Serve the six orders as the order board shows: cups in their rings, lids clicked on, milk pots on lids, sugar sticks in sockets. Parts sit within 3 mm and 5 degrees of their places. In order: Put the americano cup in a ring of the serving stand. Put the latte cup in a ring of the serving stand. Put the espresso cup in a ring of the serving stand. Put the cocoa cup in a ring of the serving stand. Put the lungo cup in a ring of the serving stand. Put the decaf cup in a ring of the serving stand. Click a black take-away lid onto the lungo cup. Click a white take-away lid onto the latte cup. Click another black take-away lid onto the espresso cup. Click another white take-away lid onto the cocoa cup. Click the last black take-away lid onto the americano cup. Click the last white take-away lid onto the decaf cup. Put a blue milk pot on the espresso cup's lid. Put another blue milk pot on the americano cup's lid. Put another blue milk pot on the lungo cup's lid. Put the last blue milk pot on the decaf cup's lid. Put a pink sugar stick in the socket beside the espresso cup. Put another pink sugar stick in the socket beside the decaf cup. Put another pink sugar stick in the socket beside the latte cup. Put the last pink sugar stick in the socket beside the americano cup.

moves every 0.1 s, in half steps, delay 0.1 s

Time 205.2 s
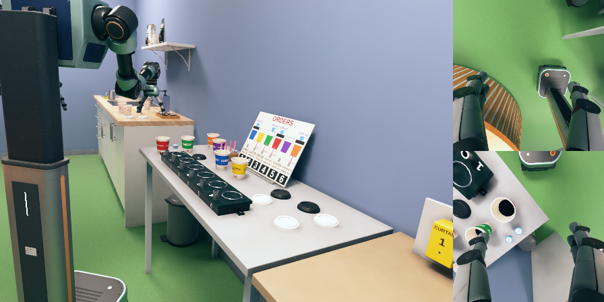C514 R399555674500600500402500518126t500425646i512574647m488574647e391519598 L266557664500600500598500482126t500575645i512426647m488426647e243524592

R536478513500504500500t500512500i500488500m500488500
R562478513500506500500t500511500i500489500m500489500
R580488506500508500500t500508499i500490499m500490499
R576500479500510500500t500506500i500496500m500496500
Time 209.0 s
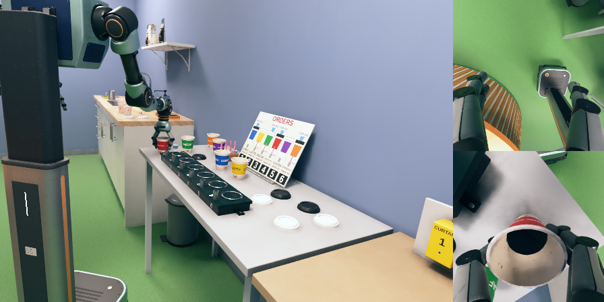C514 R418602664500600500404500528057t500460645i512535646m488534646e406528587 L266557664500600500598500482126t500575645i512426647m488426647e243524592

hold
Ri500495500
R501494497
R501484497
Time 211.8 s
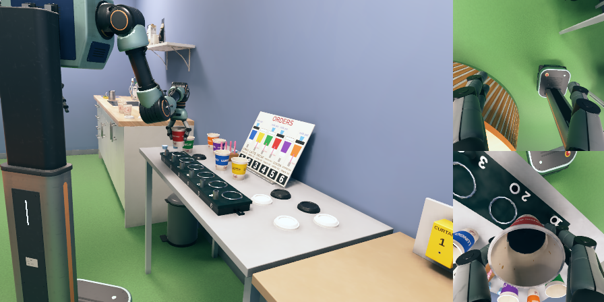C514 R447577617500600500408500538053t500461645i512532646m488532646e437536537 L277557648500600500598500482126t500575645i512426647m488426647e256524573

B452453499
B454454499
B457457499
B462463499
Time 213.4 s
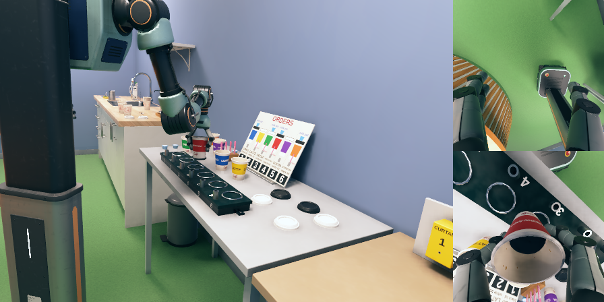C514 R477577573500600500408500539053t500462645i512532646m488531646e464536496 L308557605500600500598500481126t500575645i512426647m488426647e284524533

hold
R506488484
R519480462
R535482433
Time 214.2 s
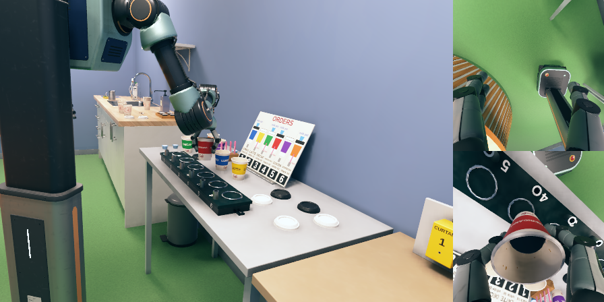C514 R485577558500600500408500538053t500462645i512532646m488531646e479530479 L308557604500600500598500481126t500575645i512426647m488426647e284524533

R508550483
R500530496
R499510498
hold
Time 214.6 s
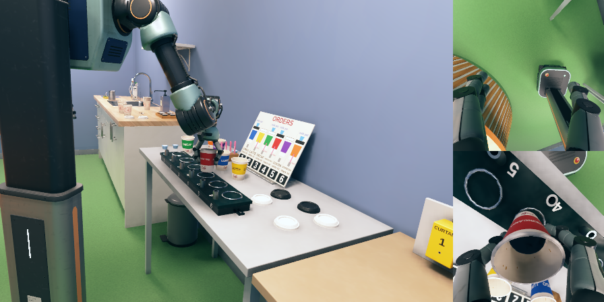C514 R487587553500600499407500538053t500462645i512532646m488531646e480530474 L308557605500600500598500481126t500575645i512426647m488426647e284524533

R500498496
hold
R497504497
R492514497502500499500
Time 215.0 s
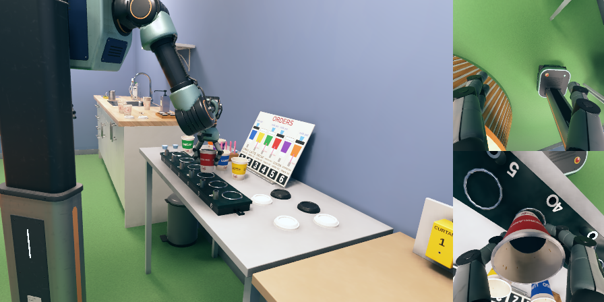C514 R487587553500600500407500538053t500462645i512532646m488531646e480530474 L308557605500600500598500481126t500575645i512426647m488426647e284524533

R491522495
R496524495
R498518496t500505500i500496500m500497500
R499510498t500498501i500505501m500506501
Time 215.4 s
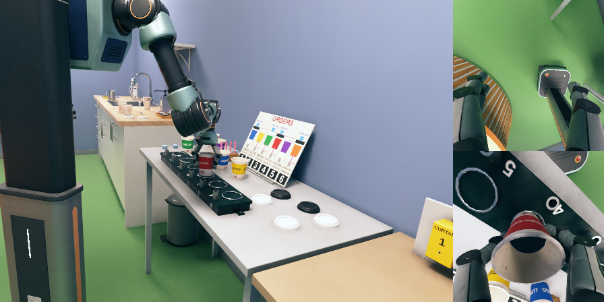C514 R486591553500600500407500538053t500462645i512532646m488531646e477531473 L308557605500600500598500481126t500575645i512426647m488426647e284524533

Rt500488501i500517501m500518501
Rt500485500i500521500m500522500
Rt500486499
Rt500493499
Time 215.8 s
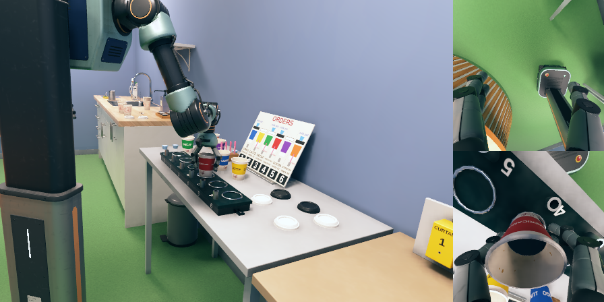C514 R486593553500600500407500538075t500453646i512544648m488545647e476532474 L308557605500600500598500481126t500575645i512426647m488426647e284524533

Rt500497500
hold
hold
hold
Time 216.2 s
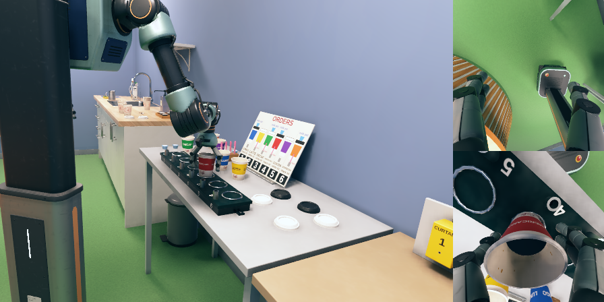C514 R486592553500600500407500538090t500445645i512553647m488553646e476531473 L308557605500600500598500481126t500575645i512426647m488426647e284524533

hold
hold
R503496497495500504500t500504500i500499500m500498500
R506494498488500507500t500508500i500496500m500495500
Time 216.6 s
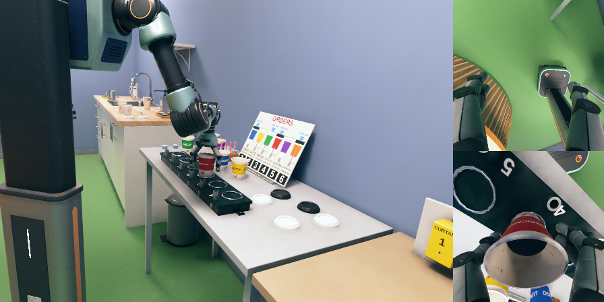C514 R486592553500600500407500538091t500445645i512553647m488553646e476531473 L308557605500600500598500481126t500575645i512426647m488426647e284524533

R508494499485500506500t500507500i500495500m500494500
R506496498485500506500t500503500i500495500m500494500
R503496497491500504500i500496500
hold
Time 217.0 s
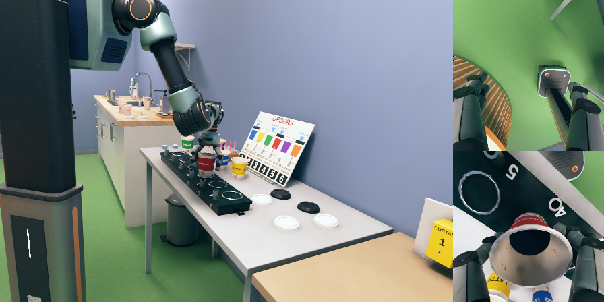C514 R487592552496600491407500538079t500452645i512549647m488548646e477532479 L308557605500600500598500481126t500575645i512426647m488426647e284524533

Rt500497500i500499500
Rt500502500i500497500m500496500
Rt500502500i500497500
Rt500511500i500489500m500488500
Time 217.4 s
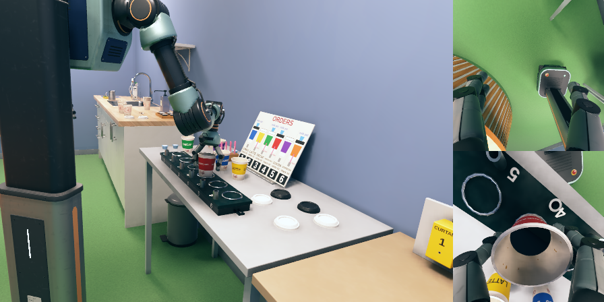C514 R487591552495599490407499538078t500450646i512546647m488546646e477531480 L308557605500600500598500481126t500575645i512426647m488426647e284524533

Rt500511500i500488500m500488500
Rt500510500i500488500m500488500
Rt500507500i500499500m500499500
Rt500501500i500499500m500499500
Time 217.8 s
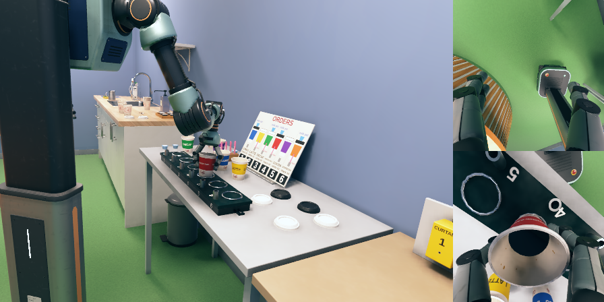C514 R487591552495599490407499538058t500461646i512536647m488536647e477532480 L308557605500600500598500481126t500575645i512426647m488426647e284524533

Rt500504499i500497499m500497499
Rm500495499
Rt500506499i500493499m500492499
hold
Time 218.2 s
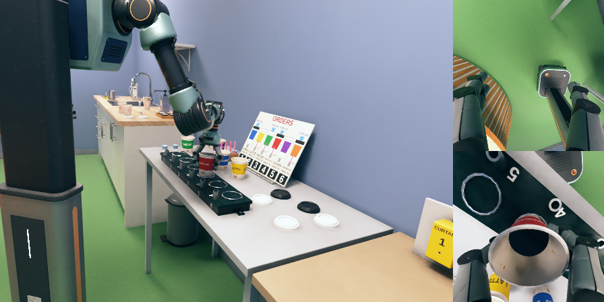C514 R487591552495599490407499538056t500462645i512536647m488536646e477532480 L308557605500600500598500481126t500575645i512426647m488426647e284524533

hold
Rt500506499
hold
R499494498502500499500
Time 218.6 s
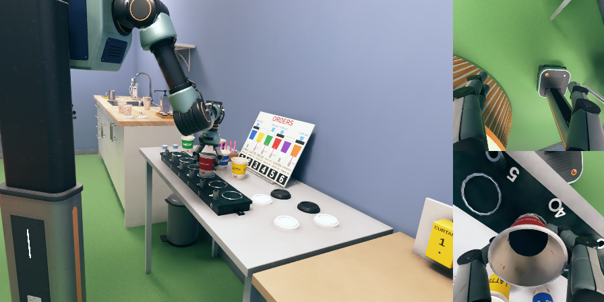C514 R487591552495599490407499538055t500462645i512535646m488534646e477532480 L308557605500600500598500481126t500575645i512426647m488426647e284524533

R500488500506500498500
R497486503515500494500
R495490504518500492500
R494494502515500494500
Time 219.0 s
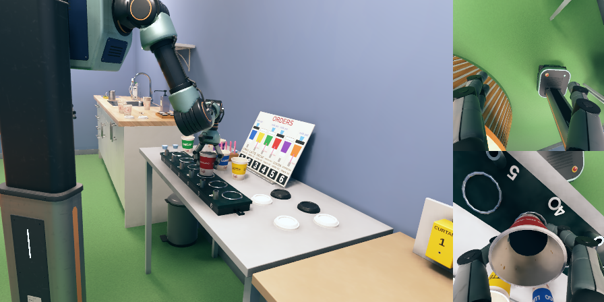C514 R487590553497600494407500538054t500463645i512534646m488534646e478531477 L308557605500600500598500481126t500575645i512426647m488426647e284524533

hold
hold
hold
hold
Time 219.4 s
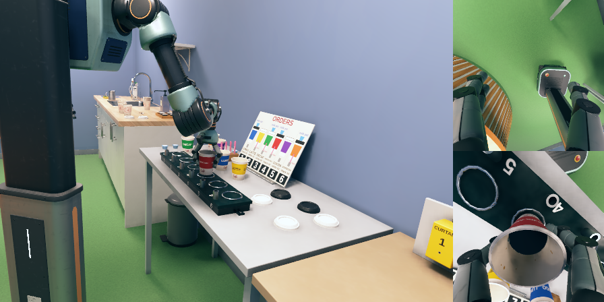C514 R487589553500600500407500538054t500463645i512534646m488533646e478531474 L308557605500600500598500481126t500575645i512426647m488426647e284524533

hold
hold
R500498496t500507499i500495499
hold
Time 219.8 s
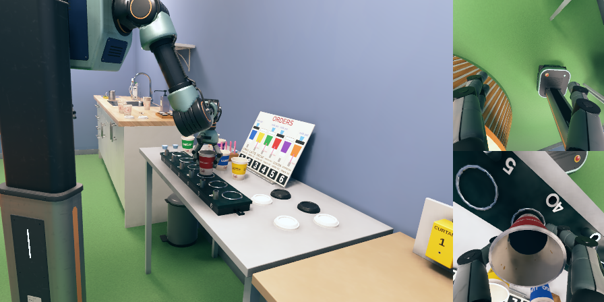C514 R487590554500600500407500538054t500463645i512534646m488533646e478531474 L308557605500600500598500481126t500575645i512426647m488426647e284524533

hold
hold
R499508498
R499518498t500505500i500496500m500496500
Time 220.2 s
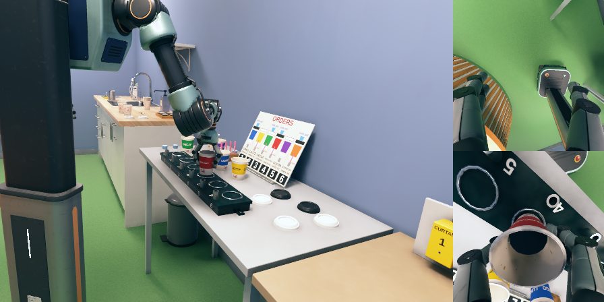C514 R487590553500600500407500538053t500463645i512534646m488533646e478531474 L308557605500600500598500481126t500575645i512426647m488426647e284524533

R497514499t500502500i500499500m500499500
Rt500499500i500501500m500501500
Rt500498500i500502500m500502500
Rt500497500i500504500m500504500
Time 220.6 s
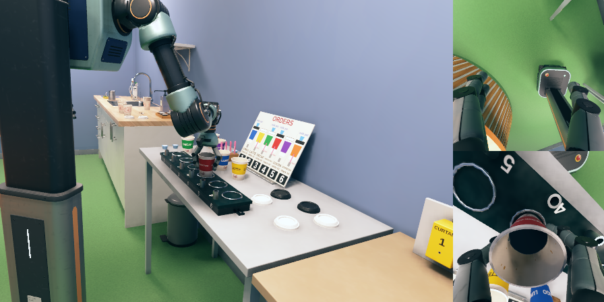C514 R486592554500600500407500538055t500462645i512534647m488534646e476531474 L308557605500600500598500481126t500575645i512426647m488426647e284524533

R501500497t500496500i500505500m500505500
Rt500488500i500512500m500513500
Rt500486500i500516500m500516500
Rm500514500
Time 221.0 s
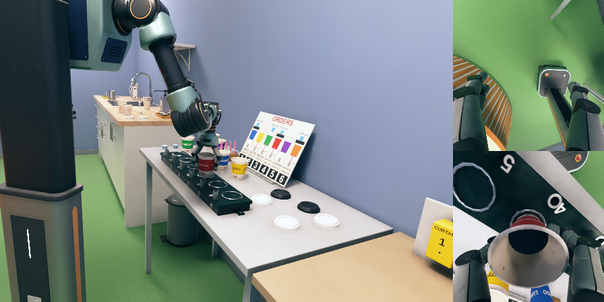C514 R487592553500600500407500538066t500457645i512540647m488540647e476531474 L308557605500600500598500481126t500575645i512426647m488426647e284524533

Rt500494500
hold
hold
hold
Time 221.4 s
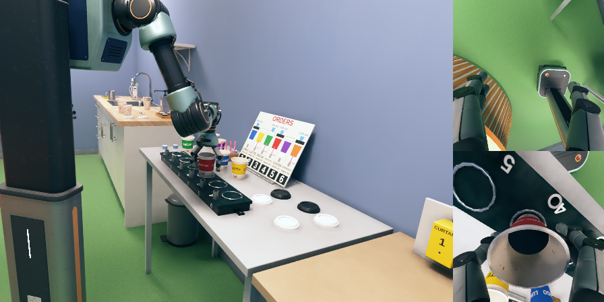C514 R487592553500600500407500538090t500446645i512553647m488553647e476531474 L308557605500600500598500481126t500575645i512426647m488426647e284524533

hold
hold
hold
R499470498 L496498476
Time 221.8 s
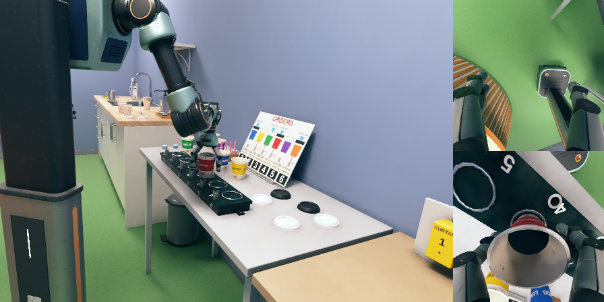C514 R487592553500600500407500538090t500446646i512553647m488553647e476531474 L308557605500600500598500481126t500575645i512426647m488426647e284524533

R499442498 L491498452
R499418498500500500500 L486498430
R504410498t500498500i500502500m500502500 L485498424
R523428514 L489498437
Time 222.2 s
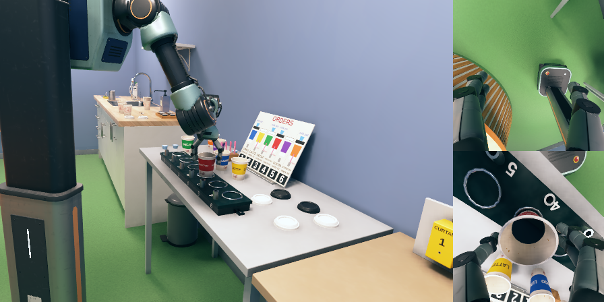C514 R487583554500600500407500538090t500446646i512553647m488553647e481529474 L306557597500600500598500481126t500575645i512426647m488426647e276520526

R546452533 L495498457
R572478552 L500498480
R587490563
R597498570
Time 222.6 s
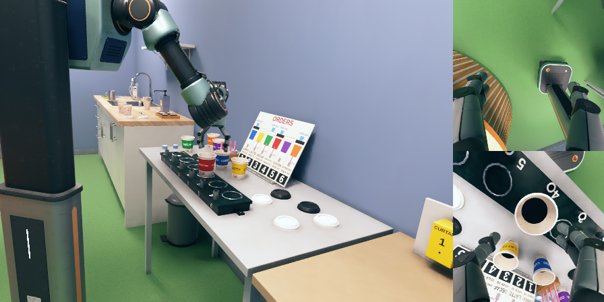C514 R495572559500600500407500538093t500444646i512555647m488555647e490524481 L304557587500600500598500481126t500575645i512426647m488426647e265512520

R595504566500500500500
R591516561
R582530556
R557546541
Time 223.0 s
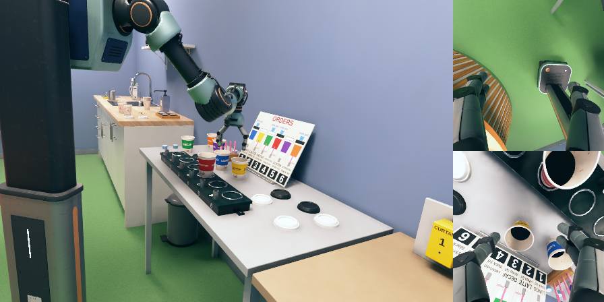C514 R515573574499600499408499538094t500444646i512555647m488555647e492521498 L305557588500600500598500481126t500575645i512426647m488426647e265511520

R531550522
R511536506
hold
L498498496
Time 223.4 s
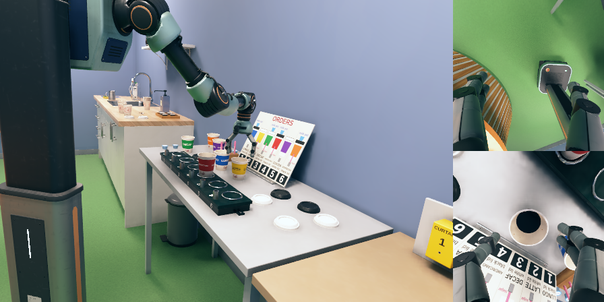C514 R523582580499600499407499538094t500444646i512555647m488555647e490520508 L305557588500600500598500481126t500575645i512426647m488426647e265511520

hold
hold
R500500500
L498500501
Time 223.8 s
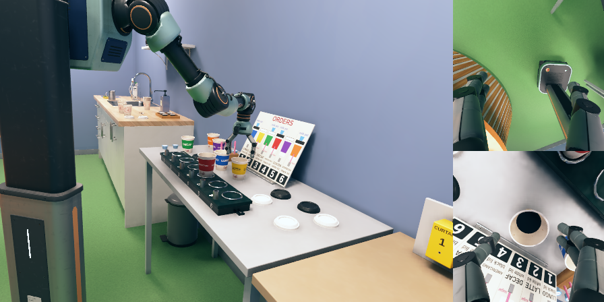C514 R523582579500600500407500538094t500444646i512555647m488555647e490520507 L305557588500600500598500481126t500575645i512426647m488426647e265511520

L498500501
hold
hold
R501518497
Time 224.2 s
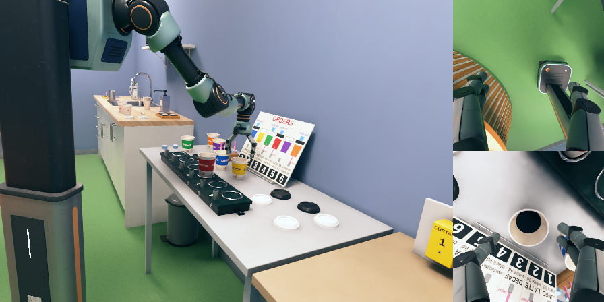C514 R523583580500600500407500538094t500444646i512555647m488555647e489520508 L305557588500600500598500481126t500575645i512426647m488426647e265512520

R503538497
R501548497
R499548498t500506500i500496500m500496500
R497550499t500513500i500488500m500488500
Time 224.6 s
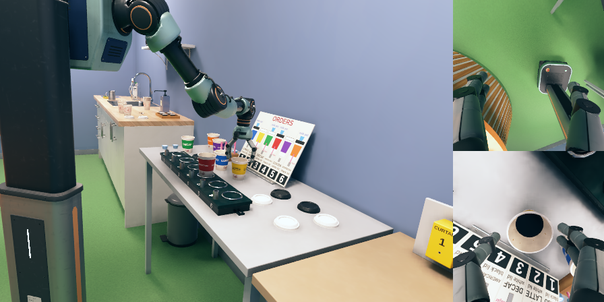C514 R523589580499600500407500538094t500444646i512555647m488555647e488521509 L305557588500600500598500481126t500575645i512426647m488426647e265512520

R499546498i500488500m500488500
R499542498i500488500m500488500
R499534498t500504500i500488500m500488500
R501520497t500503500i500489500m500489500
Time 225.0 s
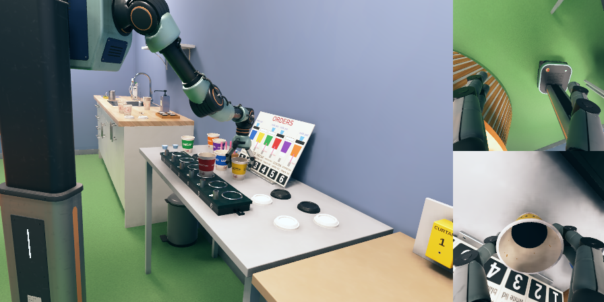C514 R523599580499600500407499538070t500456646i512543647m488543647e485521513 L305557588500600500598500481126t500575645i512426647m488426647e265511520

Rt500505500i500495500m500495500
Rt500509500i500495500m500495500
Rt500502500i500499500m500499500
Rt500504499i500496499m500496499
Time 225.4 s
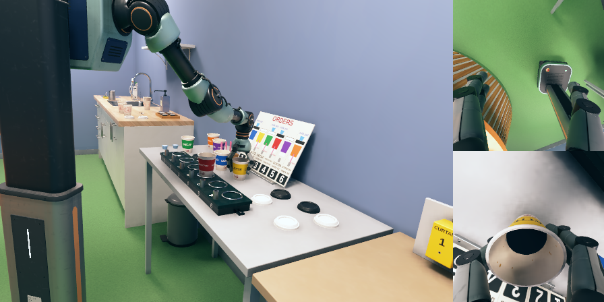C514 R523602580500600500407500538058t500459646i512535647m488535647e485521514 L305557588500600500598500481126t500575645i512426647m488426647e265511520

Ri500495499m500495499
Rt500506499i500493499m500493499
Rt500507499
hold
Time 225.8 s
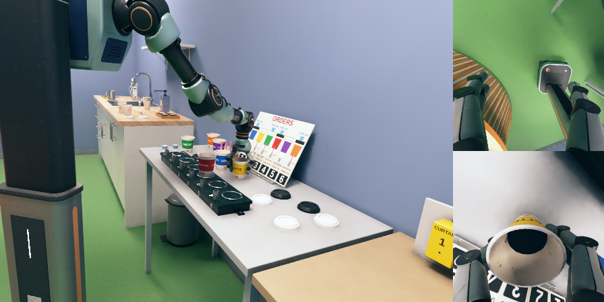C514 R523602580500600500407500538057t500460645i512534646m488534646e485521514 L305557588500600500598500481126t500575645i512426647m488426647e265511520

hold
hold
R499496498
hold
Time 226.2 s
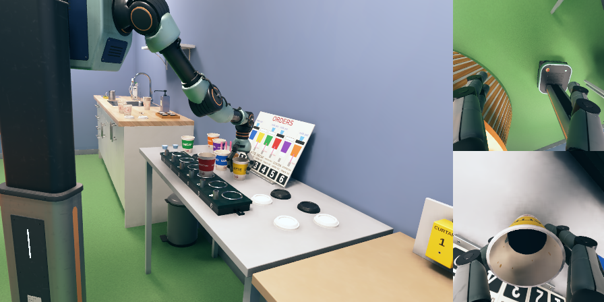C514 R523602580500600500407500538055t500460645i512533646m488533646e485521514 L305557588500600500598500481126t500575645i512426647m488426647e265511520

hold
R499496498
hold
hold
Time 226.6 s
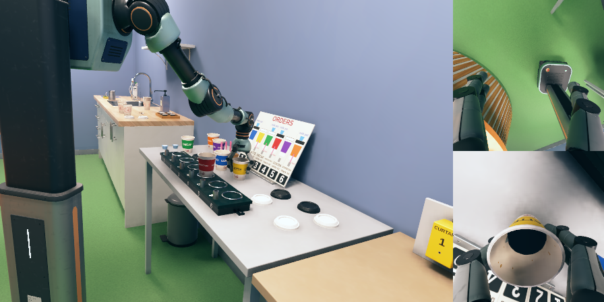C514 R523602580500600500407500538055t500461645i512533646m488533646e485521514 L305557588500600500598500481126t500575645i512426647m488426647e265511520

R499484498
R497470499
R491446499
R480430498
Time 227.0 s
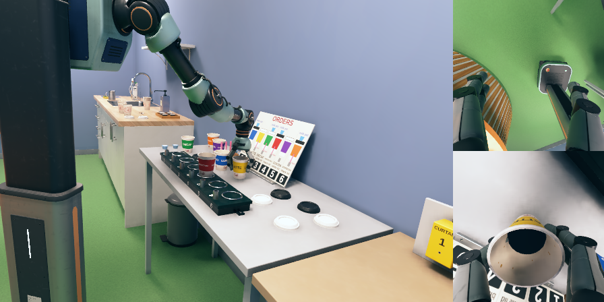C514 R523599580500600500407500538055t500461645i512533646m488532646e485521512 L305557588500600500598500481126t500575645i512426647m488426647e265511520

R459428500
R435438501
R410456503
R396478505
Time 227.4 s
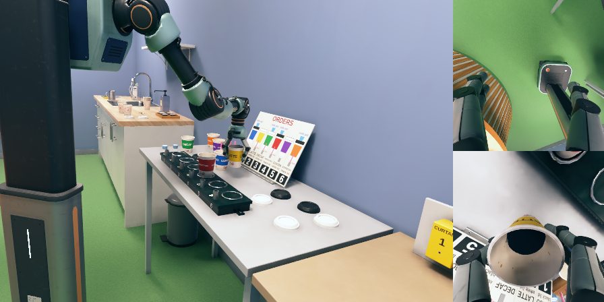C514 R515586580500600500407500538054t500461645i512533646m488532646e485524506 L305557588500600500598500481126t500575645i512426647m488426647e265511520

R388492513t500507499i500494499m500495499
R387496521
R397498533
R397498544 L499498498
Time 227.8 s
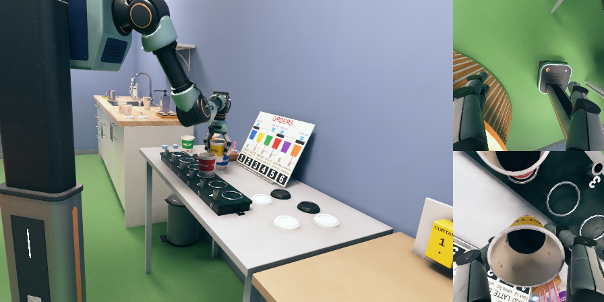C514 R496583582500600500407500538054t500461645i512532646m488532646e473530506 L305557588500600500598500481126t500575645i512426647m488426647e265512520

R405498553
R410498560
R414500564500500500500
R425504560
